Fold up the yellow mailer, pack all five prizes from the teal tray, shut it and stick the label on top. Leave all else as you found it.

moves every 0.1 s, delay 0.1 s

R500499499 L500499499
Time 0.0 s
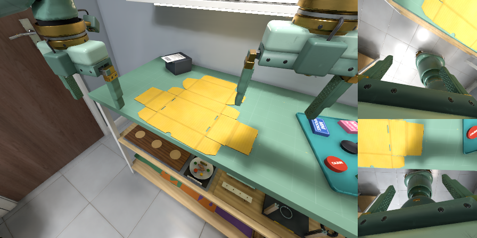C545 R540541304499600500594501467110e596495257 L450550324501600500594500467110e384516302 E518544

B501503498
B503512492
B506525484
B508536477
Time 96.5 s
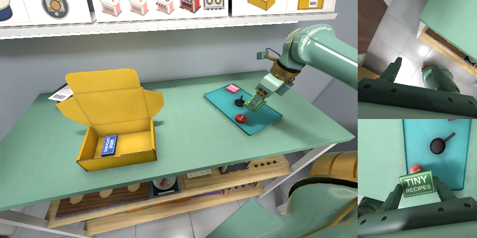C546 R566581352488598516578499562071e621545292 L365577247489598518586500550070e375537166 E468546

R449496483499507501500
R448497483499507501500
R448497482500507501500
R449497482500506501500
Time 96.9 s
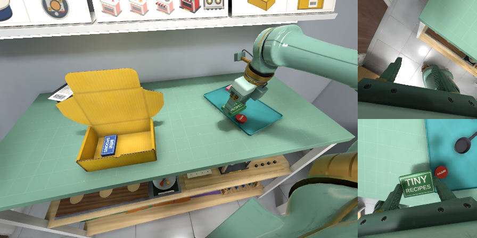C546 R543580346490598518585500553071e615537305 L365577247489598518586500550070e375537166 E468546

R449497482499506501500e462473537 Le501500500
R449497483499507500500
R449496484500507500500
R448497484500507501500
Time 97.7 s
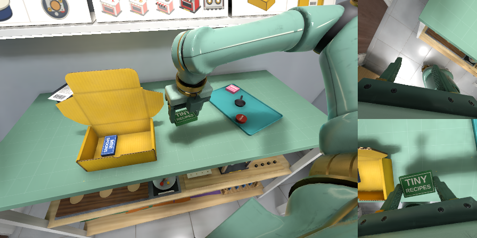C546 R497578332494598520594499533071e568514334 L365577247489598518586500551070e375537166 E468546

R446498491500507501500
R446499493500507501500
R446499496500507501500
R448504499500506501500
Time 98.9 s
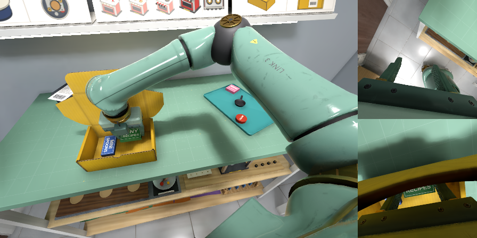C546 R455601333498598521599499515071e525525335 L365577247489598518586500550070e375537166 E468546

hold
R500501500
hold
hold
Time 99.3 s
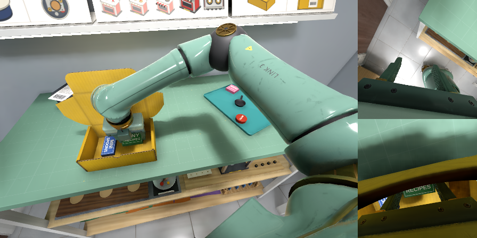C546 R455605333497598521599500515071e525527335 L365577247489598518586500550070e375537166 E468546

R501500500500500500512
hold
hold
hold
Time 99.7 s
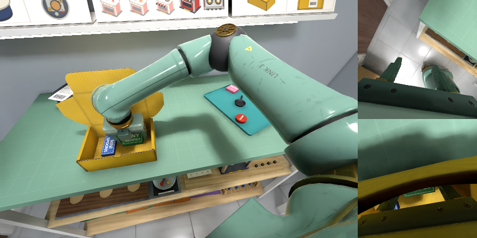C546 R455605333497598521599500515083e525528335 L365577247489598518586500550070e375537166 E468546

R500492500
R500478500
R500464499
R500453499
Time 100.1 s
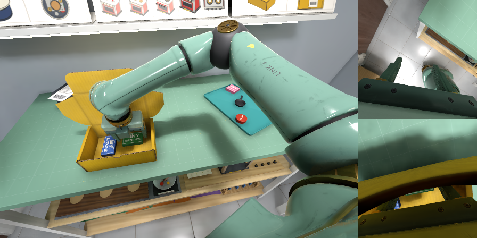C546 R455599333497598521599500515083e526522335 L365577247489598518586500550070e375537166 E468546

R506451499500499501500
R517455499501498501500
R531467498502497501500
R544484497502496501500
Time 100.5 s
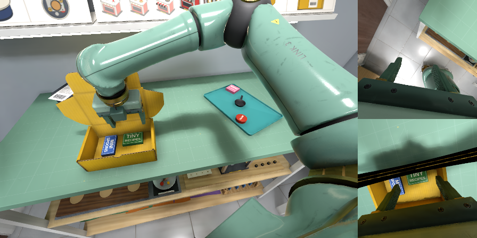C546 R459582332496598521599501517083e531513334 L365577247489598518586500550070e375537166 E468546

R552496498503495501500
R554501502503494501500
R553502508503494501500
R552502514503494501500
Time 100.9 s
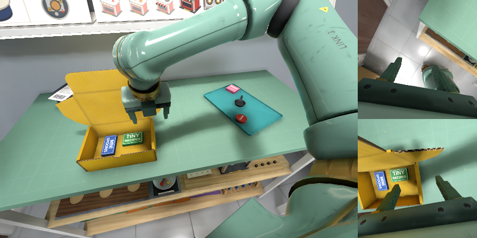C546 R479578332492596526597502524083e553510335 L365577247489598518586500550070e375537166 E468546

R550503521503494501500
R547503527504494501500
R545504531504495500500
R543504534504495500500
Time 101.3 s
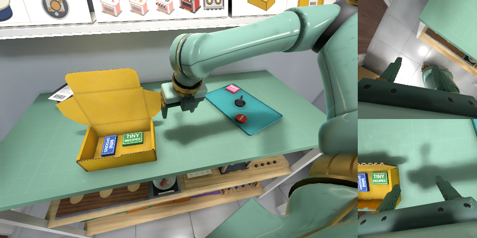C546 R500578340486595530594503533083e579518331 L365577247489598518586500550070e375537166 E468546

R541504536504494501500
R540503537504495501500
R540503537504495501500
R540503537504495501500
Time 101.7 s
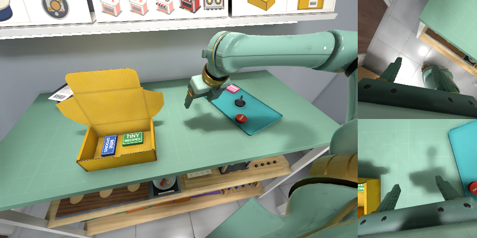C546 R518580355482593533591503541083e599528322 L365577247489598518586500550070e375537166 E468546

R540504537504495501500
R539503537504495502500
R539503537504494502500
R540503536504494501500
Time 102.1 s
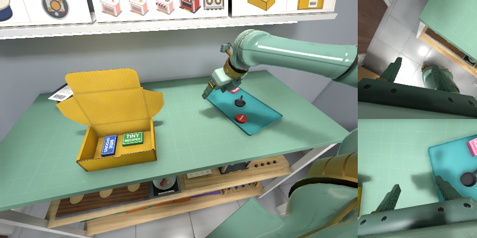C546 R537582373476590536587503550083e611536310 L365577247489598518586500550070e375537166 E468546

R540502536504495501500
R539502537504495501500
R539503537504495501500
R539503537504495501500
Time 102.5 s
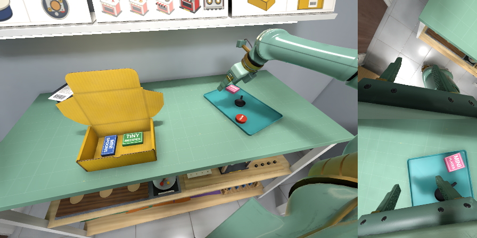C546 R552583386472588538583502556083e613537308 L365577247489598518586500550070e375537166 E468546

R536505538504495501500
R531510539504495501500
R521515538503497501500
R509519534e478496523
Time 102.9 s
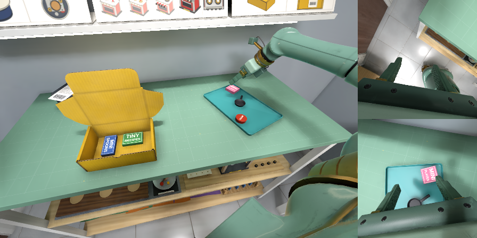C546 R568586402467586540578501563083e610537311 L365577247489598518586500550070e375537166 E468546

R501516524501500500500
R499506511
hold
hold
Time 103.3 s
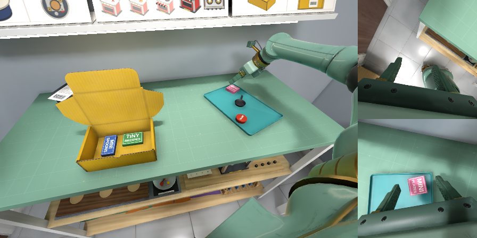C546 R571592412466585540577501564083e603536319 L365577247489598518586500550070e375537166 E468546

hold
hold
hold
R499499500
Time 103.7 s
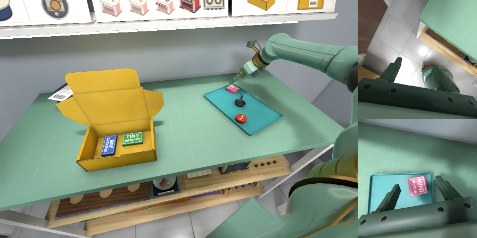C546 R571592412466585541577500564083e603536319 L365577247489598518586500550070e375537166 E468546

hold
R499500500
hold
hold
R498504499500500500480
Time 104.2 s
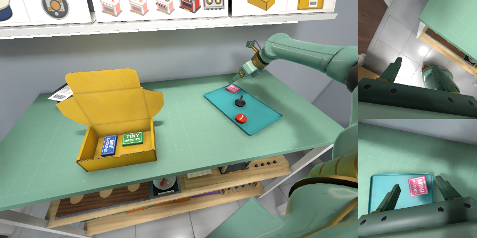C546 R570592413466585541577500564083e603536319 L365577247489598518586500550070e375537166 E468546

R497509499
R496513499
R496515499
R497515498
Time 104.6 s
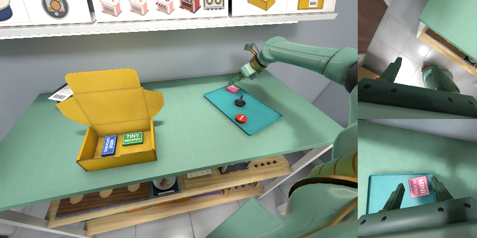C546 R569595412466585541577500564063e603537319 L365577247489598518586500550070e375537166 E468546

R498513499
R499511499
R500510500
R500508500
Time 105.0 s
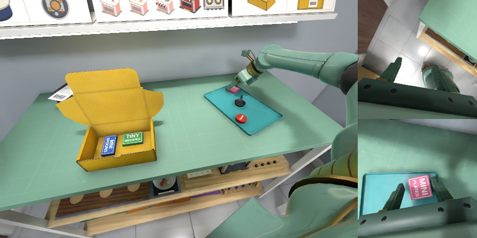C546 R568601412466585541577500564063e602538320 L365577247489598518586500550070e375537166 E468546

R500506500
R501503499
hold
hold
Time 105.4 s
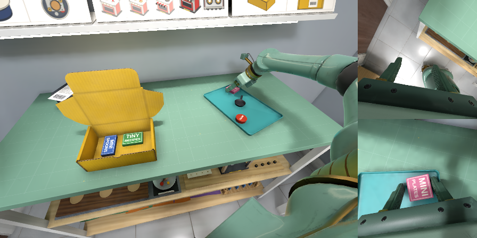C546 R568604412466585541577500564063e601539321 L365577247489598518586500550070e375537166 E468546

hold
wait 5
R501499500500500500460
R501499500500500500460
R500500499500500500460
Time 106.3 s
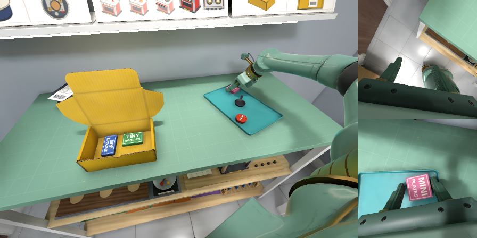C546 R568604412466585541577500564051e601539321 L365577247489598518586500550070e375537166 E468546

R500500499500500500490
R500492499500500500490
R500478499500500500490
R500465492
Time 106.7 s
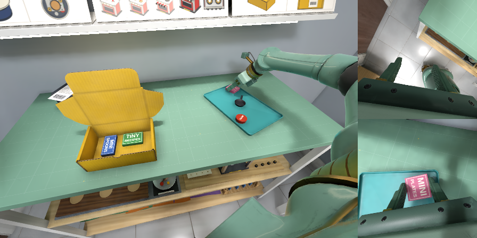C546 R568602412466585541577500564051e602539320 L365577247489598518586500550070e375537166 E468546

R500459479
R493464468500502500500
R479475461500503500500
R467486459499504500500
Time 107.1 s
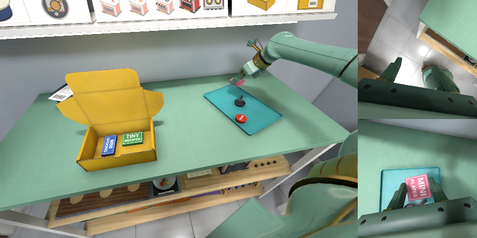C546 R566587402468585542579499562051e609537312 L365577247489598518586500550070e375537166 E468546

R461492460499504501500
R459495460499505501500
R458495460499505501500
R458495461499505500500
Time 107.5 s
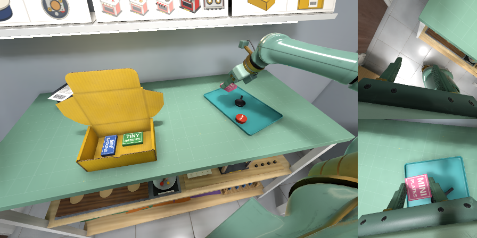C546 R550583386471585544583500556051e614538306 L365577247489598518586500550070e375537166 E468546

R458495461499504500500
R458496461499505501500
R459496461500505501500e486491518
R459495461500505500500e480488523
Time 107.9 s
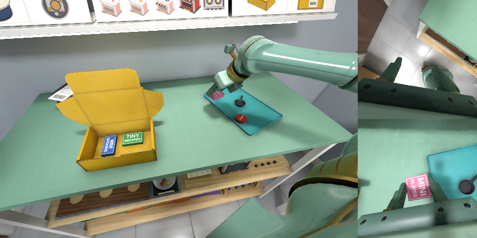C546 R529581368475585547588500548051e610536312 L365577247489598518586500550070e375537166 E468546

R459495461499505500500e473483527
R459496461499505500500e466482529
R459495462499505500500
R460495462499505500500
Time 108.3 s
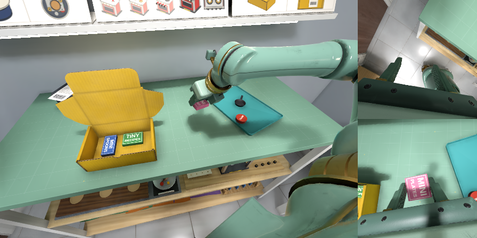C546 R511579352479585549591499541051e596528324 L365577247489598518586500550070e375537166 E468546

R459495463499505500500
R456496466500505501500
R454496469500506501500
R453496473499506500500
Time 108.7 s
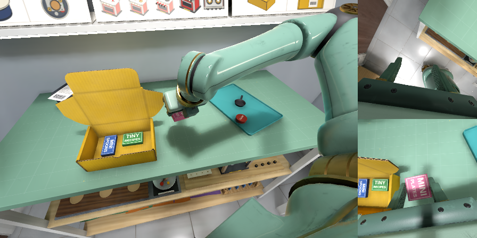C546 R495577339482584550594500535051e577520333 L365577247489598518586500551070e375537166 E468546

R450497476499505500500
R449498479500505501500
R447498482500505501500
R446499486500505501500
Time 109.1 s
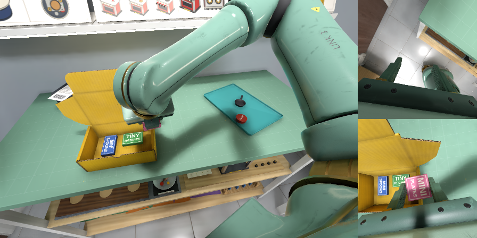C546 R473576329487585552596499526051e546510335 L365577247489598518586500551070e375537166 E468546

R446499488500505501500
R446500490500505501500
R446501490500505501500
R455512492500504501500
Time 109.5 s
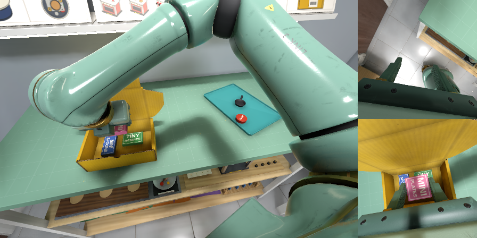C546 R450577324491585552598499518051e520508328 L365577247489598518586500551070e375537166 E468546

R470531495
R484543498500500501500
R495544500
R500538501
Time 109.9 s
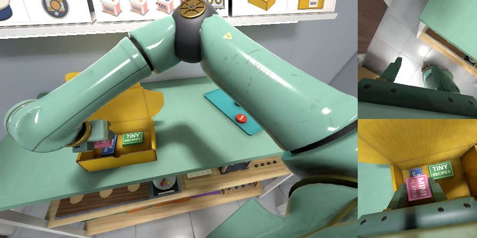C546 R438590322493585553599499515051e505516322 L365577247489598518586500550070e375537166 E468546

R501529501
R501518500
hold
R501501500
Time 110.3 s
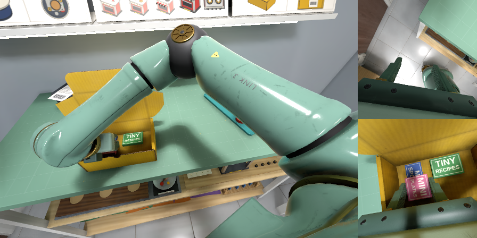C546 R438601322492585553599500515051e502525323 L365577247489598518586500550070e375537166 E468546

hold
hold
R501500501500500500516
hold
hold
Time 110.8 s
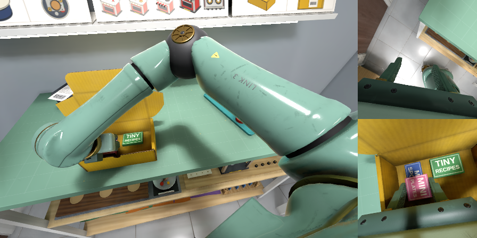C546 R438601322492585553599500516059e503525323 L365577247489598518586500550070e375537166 E468546

R500499499
R500492499
R500478500
R501464500
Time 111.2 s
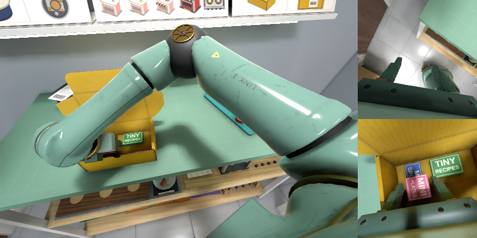C546 R438600322492585553599500516067e503524323 L365577247489598518586500550070e375537166 E468546

R501453500500501500500e509472498
R511455501499503500500e516472502
R529466504497507501500
R545481506496510501500
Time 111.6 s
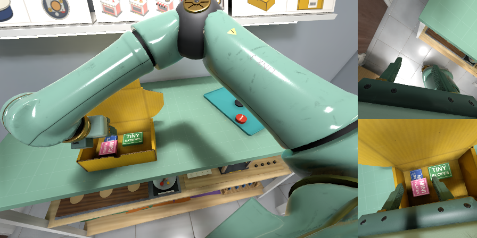C546 R440583323492585552599500514067e507513323 L365577247489598518586500550070e375537166 E468546

R553492507496512501500
R556499507496513501500
R556501507496513500500
R556502507495513500500e545494512
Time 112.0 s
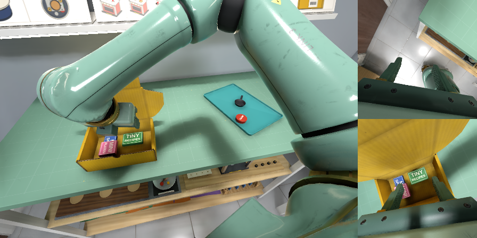C546 R460578325498587548600504498067e524505328 L365577247489598518586500550070e375537166 E468546

R557502507495514501500e548496510
R557501508495514501500e550498507
R556502508495513500500e553503506
R555502510496513500500
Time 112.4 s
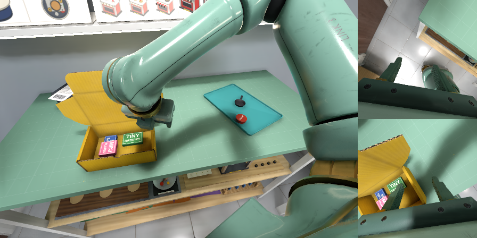C546 R487578329505591541597505477067e551503332 L365577247489598518586500550070e375537166 E468546

R555503513496513501500
R554502515496513501500
R553503516495513501500
R552504517495514501500
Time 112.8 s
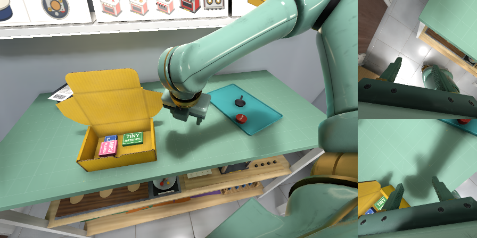C546 R507579333509593536592506461067e570506331 L365577247489598518586500550070e375537166 E468546

R551504520496513500500
R550504522496513500500
R550504522496513501500
R550505522496513501500e541537477
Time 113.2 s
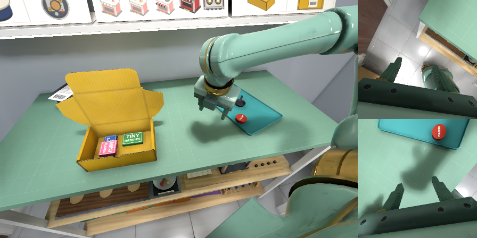C546 R532580343513596526582504442067e599520320 L365577247489598518586500550070e375537166 E468546

R550505523496513500500
R550506523496513500500
R548508523496513500500
R541514518497511500500
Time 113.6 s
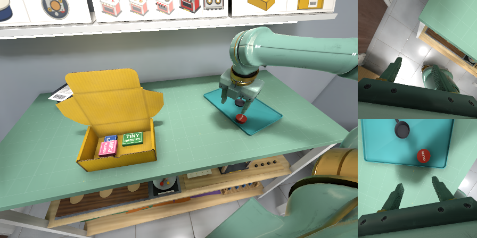C546 R550582351515597518571502430067e609531312 L365577247489598518586500550070e375537166 E468546

R529523512498507500500
R516522507499504499500
hold
hold
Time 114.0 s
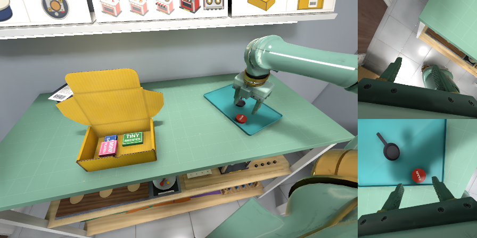C546 R563589356516598513563500422067e613538307 L365577247489598518586500550070e375537166 E468546

R501500499
hold
R502506500500500500503
R504517502
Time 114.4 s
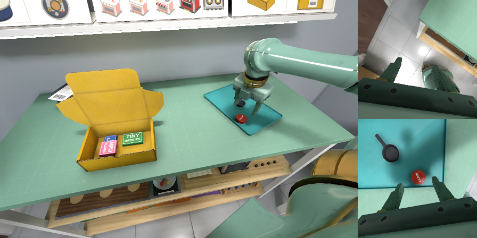C546 R563590357517598513562500422067e614538307 L365577247489598518586500550070e375537166 E468546

R505524503
R504526502
R502523500
R501518500
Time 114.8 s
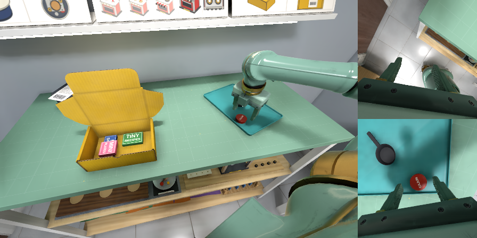C546 R565599357517598512562499422070e614539307 L365577247489598518586500550070e375537166 E468546

R501511500
hold
hold
hold
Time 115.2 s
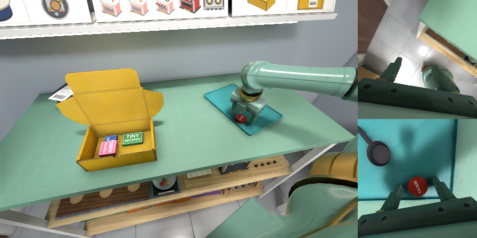C546 R565605357517598513562499422070e614539307 L365577247489598518586500550070e375537166 E468546

R500500500500500500460
R500500500500500500460
R500500500500500500460
R500500500500500500490
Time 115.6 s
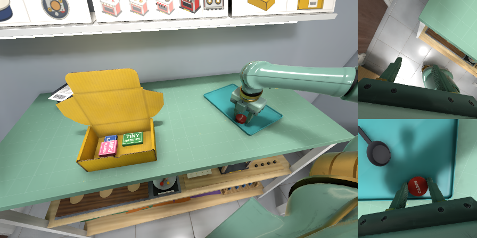C546 R565605358517598513562499422043e614539307 L365577247489598518586500550070e375537166 E468546

R500492499500500500490
R501480499500500500490
R501466500
R500455500
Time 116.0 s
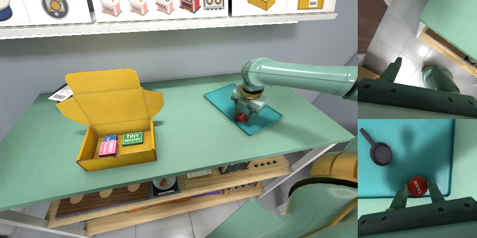C546 R565601357516598513562500422043e614539306 L365577247489598518586500550070e375537166 E468546

R491455495500498500500
R475465488500493500500
R462478482500489499500
R455489478500486499500
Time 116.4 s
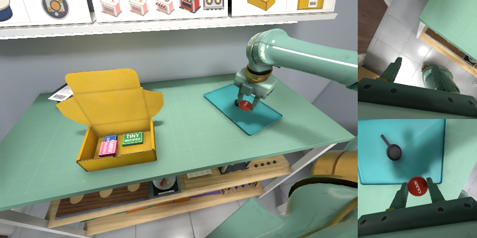C546 R560584355515598514566501425043e613536308 L365577247489598518586500550070e375537166 E468546

R453494476499486500500
R452496476499485501500
R452496476499485501500
R451496475500485501500e464475523
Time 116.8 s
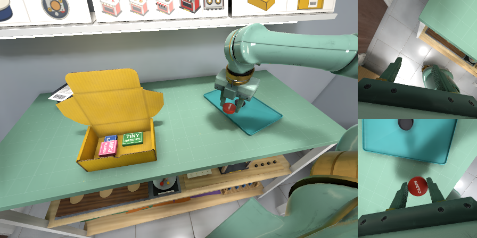C546 R541580346513598517580500440043e604528318 L365577247489598518586500550070e375537166 E468546

R451496476500485501500e460472521
R452496477499485501500e457475519
R451496478499485501500e453481518
R450496479500485501500e450484516
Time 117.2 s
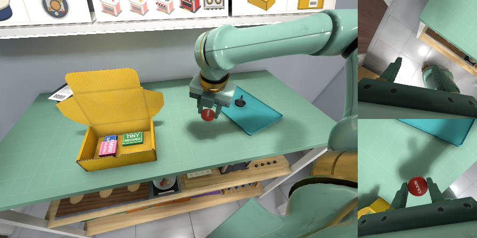C546 R520578337509598519591499459043e587517327 L365577247489598518586500550070e375537166 E468546

R449498480500486501500e448489514
R449498481500486501500
R449498483500485501500
R447499485499484501500
